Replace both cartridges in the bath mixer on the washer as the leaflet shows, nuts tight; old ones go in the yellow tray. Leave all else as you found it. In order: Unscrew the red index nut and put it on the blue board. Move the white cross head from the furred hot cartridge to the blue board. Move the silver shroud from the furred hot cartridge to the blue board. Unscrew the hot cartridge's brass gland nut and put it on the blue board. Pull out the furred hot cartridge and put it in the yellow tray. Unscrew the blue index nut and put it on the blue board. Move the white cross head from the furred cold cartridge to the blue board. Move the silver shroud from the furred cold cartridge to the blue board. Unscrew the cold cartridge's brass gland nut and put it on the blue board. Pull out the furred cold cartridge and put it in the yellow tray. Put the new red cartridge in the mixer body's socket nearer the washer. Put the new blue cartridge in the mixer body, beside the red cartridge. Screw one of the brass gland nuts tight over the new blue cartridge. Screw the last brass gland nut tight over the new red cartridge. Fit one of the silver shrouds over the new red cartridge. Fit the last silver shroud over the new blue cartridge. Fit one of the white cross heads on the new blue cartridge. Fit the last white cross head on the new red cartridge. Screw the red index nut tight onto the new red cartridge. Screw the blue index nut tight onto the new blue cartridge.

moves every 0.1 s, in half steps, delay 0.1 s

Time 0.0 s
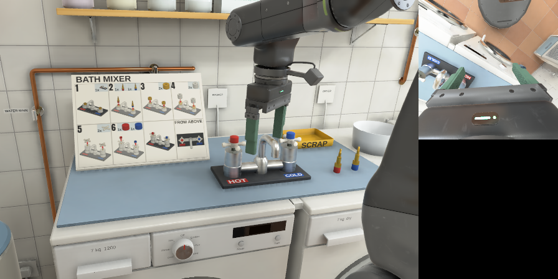C521 R531565412500600500441500419110e561475331

hold
B500496500
B501485500
B502470500
B502457500
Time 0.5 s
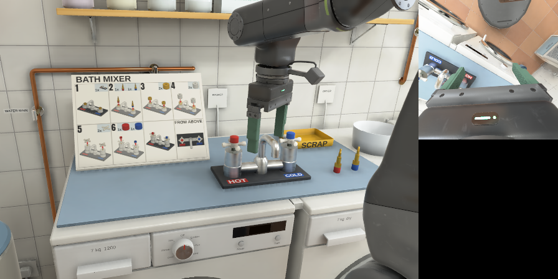C521 R534564417500600500441500419110e565475336

B503448500
R502500501 B503443499
B503443499
B503446500
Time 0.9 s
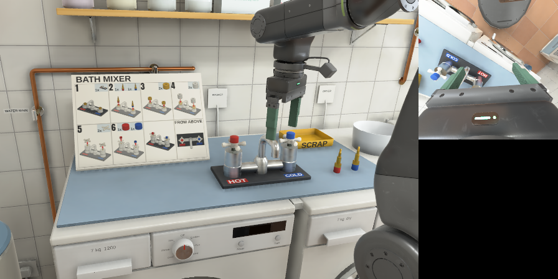C521 R548565438500600500441500419110e578475357

B502454500
B502465500
B501479500
hold
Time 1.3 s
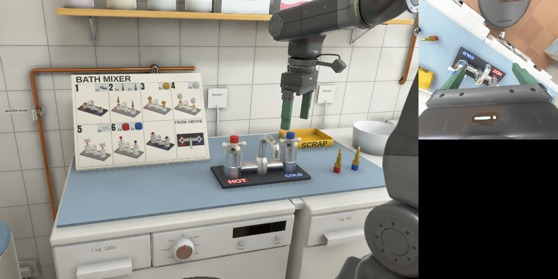C521 R557565452500600500441500419110e587475370

hold
hold
hold
R501500502
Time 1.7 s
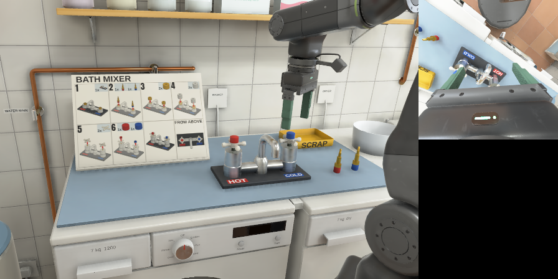C521 R556565452500600500441500419110e587475370

hold
hold
R475506514500524500460
R448514529500548500460
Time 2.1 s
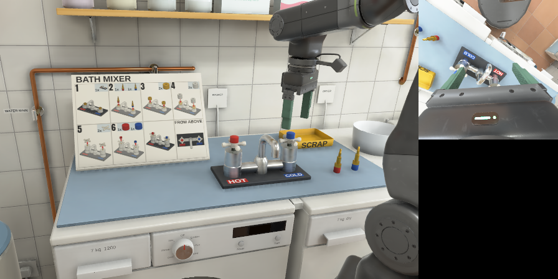C521 R555565453500600500435500424110e586475372

R428522542500560500460
R418524547500570500500
R411526549500576500460
R413526550502576501460
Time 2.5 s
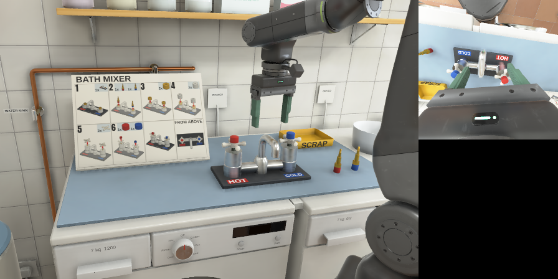C521 R537570463501600499406501466070e574478386

R420526546502574501474
R431524538501568502500
R450522527501556502500
R470518516501542502500
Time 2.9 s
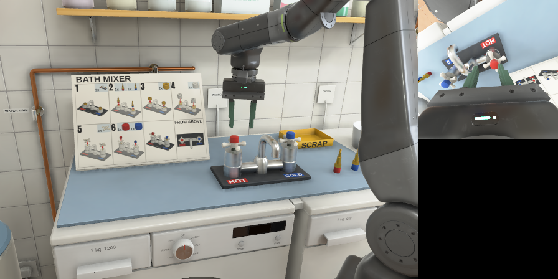C521 R522576472501600500401501517044e563482397

R486510506502522501500
R498502499500506500500
hold
hold
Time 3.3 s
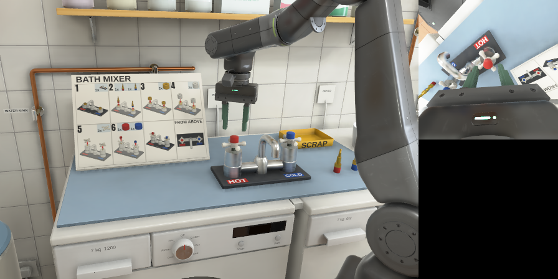C521 R520578473500600500404500527044e562483399

hold
R501498498
hold
R501496496
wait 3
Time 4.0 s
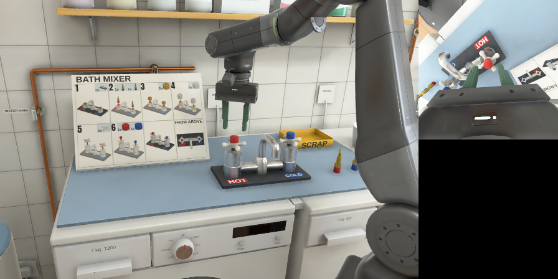C521 R520577473500600500404500526044e562483398

R502518499
R502536499
R501538498
R501528498
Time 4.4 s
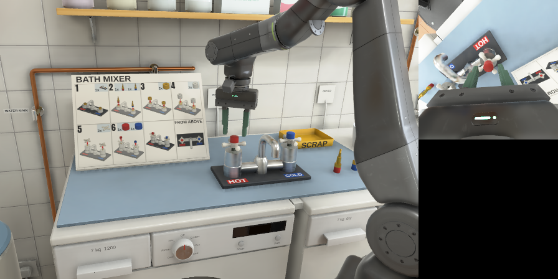C521 R520583473500600500404500526044e560484400

R501516498
hold
hold
R502498499502500501460
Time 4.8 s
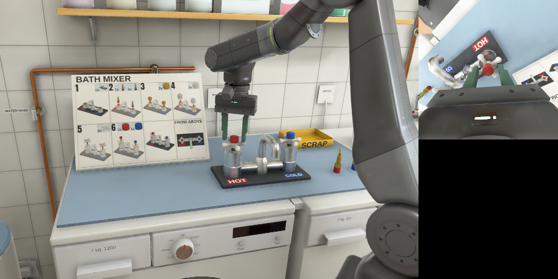C521 R520586473500600500404500526044e560485401

R502498499500500500460
R501498498500500500460
R501498498500500500469
hold
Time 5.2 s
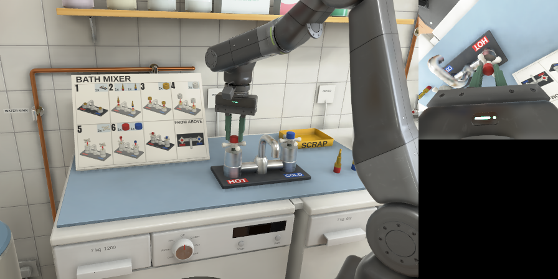C521 R520586473500600500404500526025e560485401

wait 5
R501498498500456500500
R501498498500414500500
R501498498500400500500
R501498498500398500500
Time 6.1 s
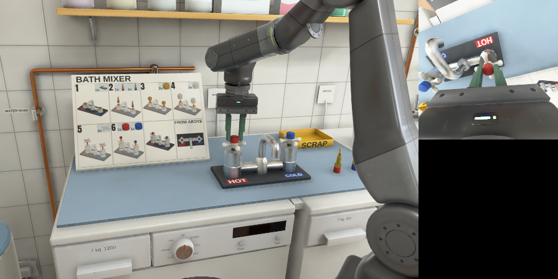C521 R520586473500600500403500475025e560485401

R501498498500398500500
R501498498500398500500
R501498498500398500500
R501498498500400500500
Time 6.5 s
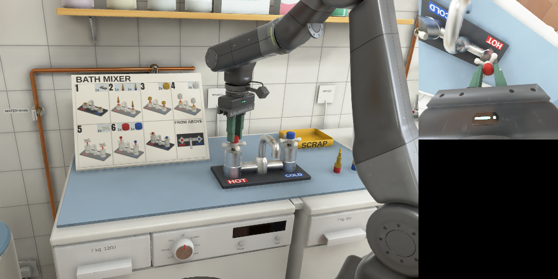C521 R520586473500600500449500414025e560485401

R501498498500400500500
R499498498500398500500
R499498498500398500500
R499498496500398500500
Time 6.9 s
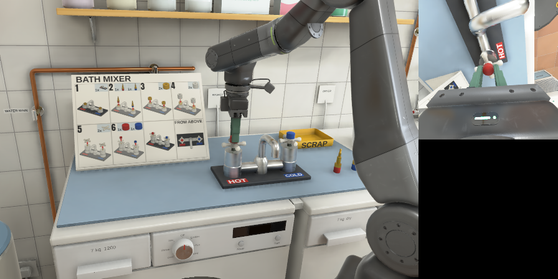C521 R520586473500600500524500403025e560485401

R499500496500398500500
R499500496500400500500
R499500496500400500500
R501500496500398500500
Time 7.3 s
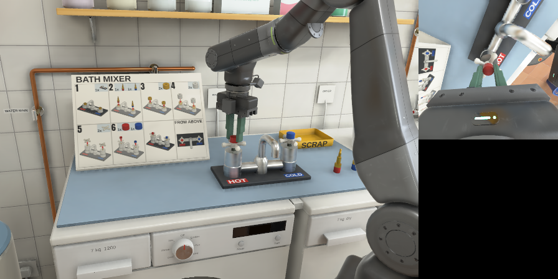C521 R520585473500600500585500448025e560484401

R501500496500398500500
R501500496500398500500
R501500496500398500500
R501500496500406500511
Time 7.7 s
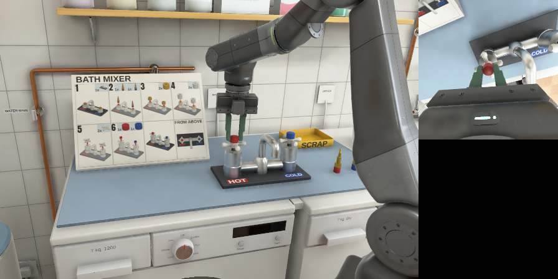C521 R520585473500600500597500524025e560484401

R501500496500442500500
hold
hold
hold
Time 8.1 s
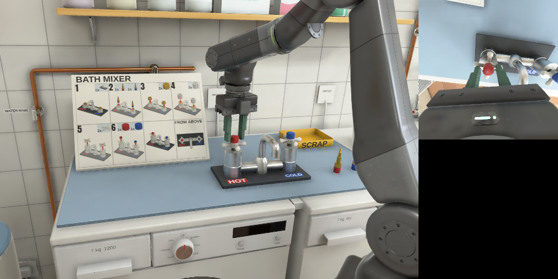C521 R520586473500600500588500547036e560485401

hold
R501498498500508500500
R501498498500546500500
R501498498500586500500
R501498498500604500500
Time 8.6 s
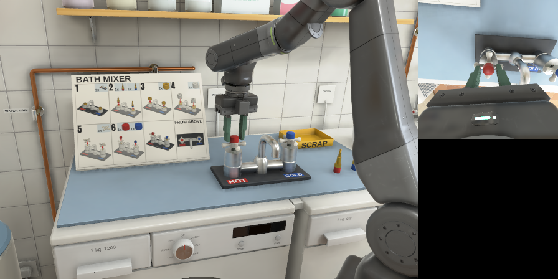C521 R520586473500600500597500524036e560485401

R501498498500608500500
R502498499500608500500
R502498499500608500500
R501498496500608500500
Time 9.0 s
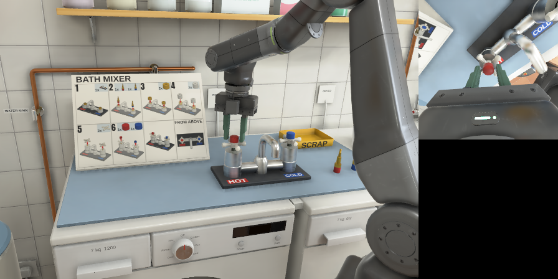C521 R520586473500600500584500445036e560484401

R501500496500608500500
R501500498500608500500
R501498498500608500500
R501498498500608500500
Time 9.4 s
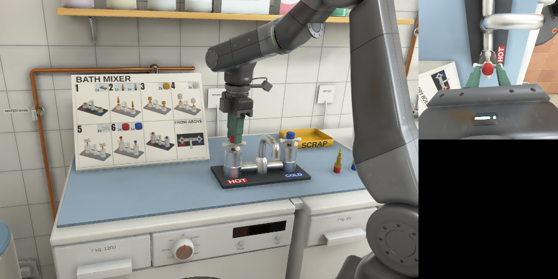C521 R520586473500600500516500401036e560484401

R502498499500608500500
R502498499500606500500
R501498498500606500500
R501498498500608500500
